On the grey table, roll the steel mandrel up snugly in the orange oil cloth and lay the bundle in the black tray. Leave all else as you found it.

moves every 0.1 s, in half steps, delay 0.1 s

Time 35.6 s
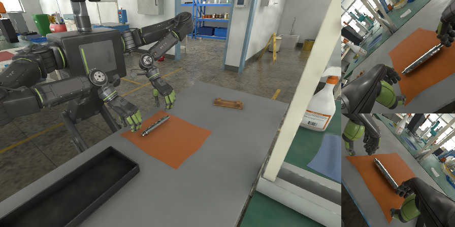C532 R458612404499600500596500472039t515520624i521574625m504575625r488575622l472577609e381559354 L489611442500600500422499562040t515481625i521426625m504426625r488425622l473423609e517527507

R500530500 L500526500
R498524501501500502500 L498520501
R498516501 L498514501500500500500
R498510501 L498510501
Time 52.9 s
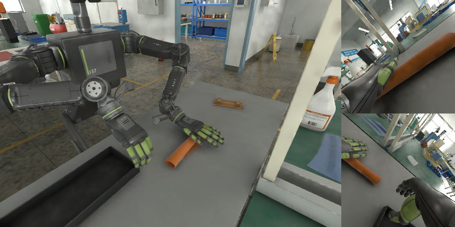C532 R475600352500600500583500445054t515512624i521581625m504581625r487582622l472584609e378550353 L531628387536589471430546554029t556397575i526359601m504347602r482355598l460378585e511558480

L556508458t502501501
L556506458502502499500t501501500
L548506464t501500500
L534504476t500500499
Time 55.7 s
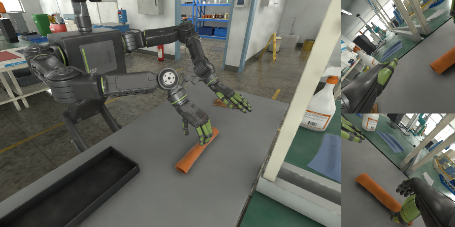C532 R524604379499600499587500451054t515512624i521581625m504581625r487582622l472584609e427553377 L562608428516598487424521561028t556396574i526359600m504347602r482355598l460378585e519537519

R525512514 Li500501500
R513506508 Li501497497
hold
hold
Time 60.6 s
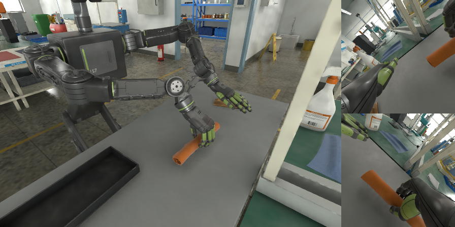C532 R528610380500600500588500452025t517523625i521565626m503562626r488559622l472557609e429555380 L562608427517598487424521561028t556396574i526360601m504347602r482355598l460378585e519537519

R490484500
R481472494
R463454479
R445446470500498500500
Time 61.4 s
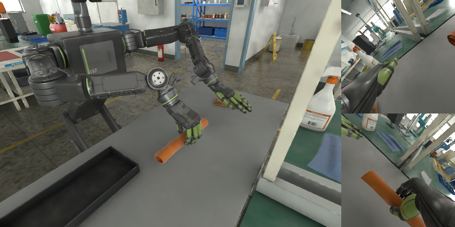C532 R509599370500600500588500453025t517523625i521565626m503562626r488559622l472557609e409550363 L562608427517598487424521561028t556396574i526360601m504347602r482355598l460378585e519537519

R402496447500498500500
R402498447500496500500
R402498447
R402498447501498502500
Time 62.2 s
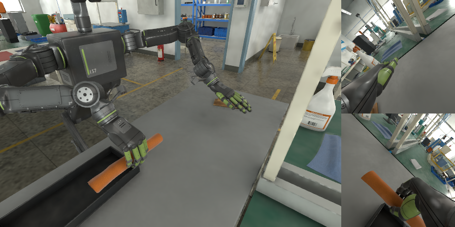C532 R470600348500600500590500456025t517523625i521565626m503562626r488559622l472557609e371551353 L562608427517598487424521561028t556396574i526360601m504347602r482355598l460378585e519537519

R408500450
R413502453
R424508461500498500500
R435512467
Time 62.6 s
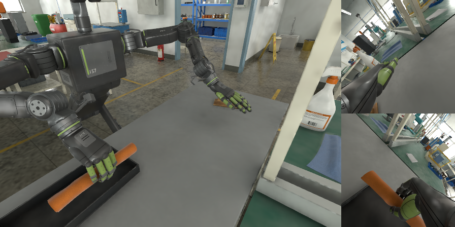C532 R450601337500600500590500457025t517523625i521565626m503562626r488559622l472557609e352551355 L561608427517598487424521561028t556396574i526360601m504347602r482355598l460378585e519537519

R455508478
R472502485
R488498496
R496496501
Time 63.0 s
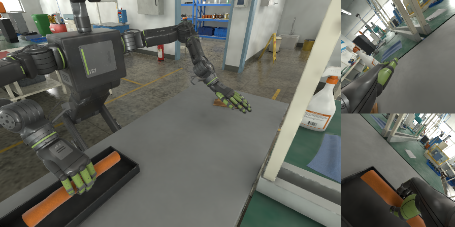C532 R439605331500600500591500458025t517523625i521565626m503562626r488559622l472557609e343552357 L561608427517598487424521561028t556396574i526360601m504347602r482355598l460378585e519537519

hold
hold
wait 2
R502492506
hold
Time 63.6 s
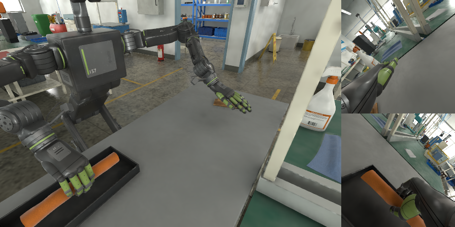C532 R439605331500600500591500458025t517523625i521565626m503562626r488559622l472557609e343552357 L561608427517598487424521561028t556396574i526360601m504347602r482355598l460378585e519537519

hold
hold
R501504502
R501514502
R500526503
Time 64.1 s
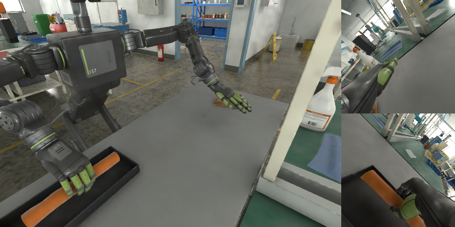C532 R440606331500600500591500458025t517523625i521565626m503562626r488559622l472557609e343552357 L561608427517598487424521561028t556396574i526360601m504347602r482355598l460378585e519537519

R498530504
R493528505
R490518507
R489514508
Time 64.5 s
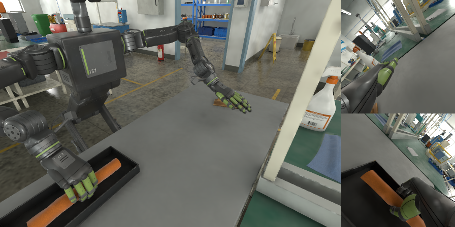C532 R439613331500600500591500458025t517523625i521565626m503562626r488559622l472557609e343554358 L561608427517598487424521561028t556396574i526360601m504347602r482355598l460378585e519537519

R487512509
R490508507
R492504506
R495500503
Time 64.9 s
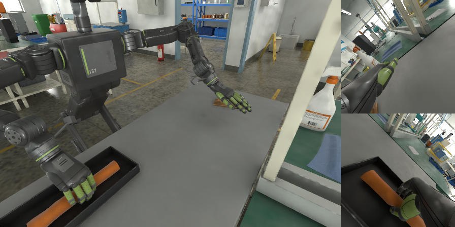C532 R437617332500600500591500458025t517523625i521565626m503562626r488559622l472557609e341554358 L561608427517598487424521561028t556396574i526360601m504347602r482355598l460378585e519537519

hold
hold
R500500503500502503500t502537487i499481494m501490496r500496498l500502500
Rt500524493i500489496m501496497r500501499l500506500
R498496504t499499498i500508499m501512499r500515499l500517501
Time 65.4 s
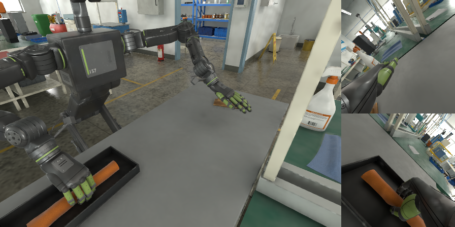C532 R437617332500600500590500457025t517524625i521565626m503562626r487560622l472558609e341554358 L561608427517598487424521561028t556396574i526360601m504347602r482355598l460378585e519537519

R497490502t498502499i500502499m501505499r500508499l500508500
R497476502t498488499i500514499m501516499r501514499l501518499
R495464503t498493500i500507500m500506500r500506500l501507499
R492446506t499484500i500516500m500514500r500513500l501514500
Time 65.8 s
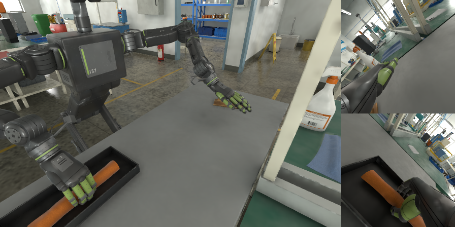C532 R436614333499600500590500457040t515520624i521575625m504575625r488573621l472575610e340553359 L561608427517598487424521561028t556396574i526360601m504347602r482355598l460378585e519537519

R489430508t500495500i500504500m500504500r500506500l500505500
R479416512t501491500i500508500m500509500r500511500l500508500
R473410514t501497500i500502500m500504500r500506500l500505499
R475424513t501495500i500505500m500506500r500506500l501505500
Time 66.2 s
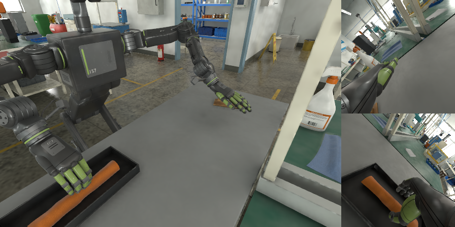C532 R434601334500600500590500457057t514511624i521584625m504582625r488583622l472584610e337551360 L561608427517598487424521561028t556396574i526360601m504347602r482355598l460378585e519537519

R481448511t500497500r500503500
R490476507i500502500
Rl499502500
hold
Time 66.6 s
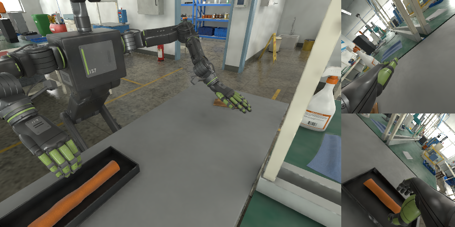C532 R430590336500600500590500457068t515506624i521588625m504588625r488589622l473589609e333549361 L561608427517598487424521561028t556396574i526360601m504347602r482355598l460378585e519537519

hold
hold
hold
hold
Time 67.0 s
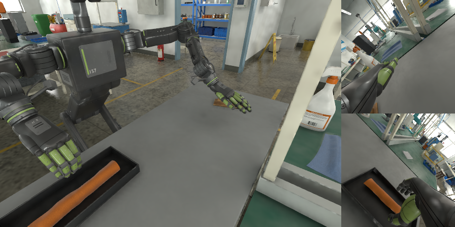C532 R430590336499600500590501457068t515505624i521588625m504588625r488589622l472589609e334549361 L561608427517598487424521561028t556396574i526360601m504347602r482355598l460378585e519537519

hold
hold
R500496503
hold
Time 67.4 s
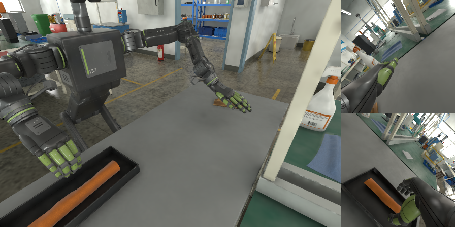C532 R430590336499600500590501457068t515505624i521588625m504588625r488589622l472589609e334549361 L561608427517598487424521561028t556396574i526360601m504347602r482355598l460378585e519537519

hold
hold
hold
hold
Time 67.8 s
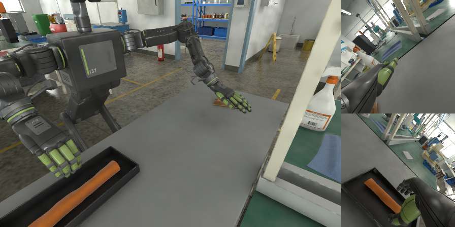C532 R430590336499600500590501457068t515505624i521588625m504588625r488589622l472589609e334549361 L561608427517598487424521561028t556396574i526360601m504347602r482355598l460378585e519537519

hold
hold
hold
hold
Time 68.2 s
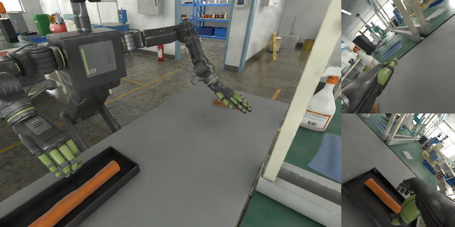C532 R430590336499600500590501457068t515505624i521588625m504588625r488589622l472589609e334549361 L561608427517598487424521561028t556396574i526360601m504347602r482355598l460378585e519537519

done
